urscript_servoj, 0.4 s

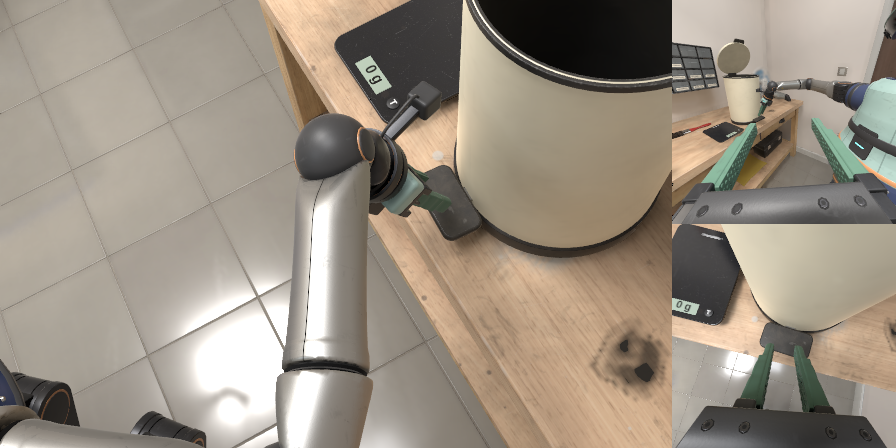R joints 87 84 -87 100 -112 73 55, 465 -526 90, 37 -26 -89, -58 -81 0, 29. L joints 57 35 -20 85 -47 89 -44, 438 117 334, -22 -97 -7, -97 21 10, 80. Torso joints 347. Camera 88 -631 846, 37 23 -90, 30 -95 -12
servoj([1.5164, 1.4675, -1.5143, 1.7398, -1.9541, 1.2824, 0.9523]) # right
rq_move(162) # right
servoj([1.0023, 0.6029, -0.3521, 1.4788, -0.8240, 1.5525, -0.7704]) # left
rq_move(0) # left
set_torso([0.347])

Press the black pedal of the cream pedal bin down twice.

servoj([1.5886, 1.5526, -1.4227, 1.9644, -1.9159, 1.4749, 1.0304]) # right
rq_move(0) # right
servoj([1.0014, 0.6029, -0.3521, 1.4790, -0.8244, 1.5524, -0.7709]) # left
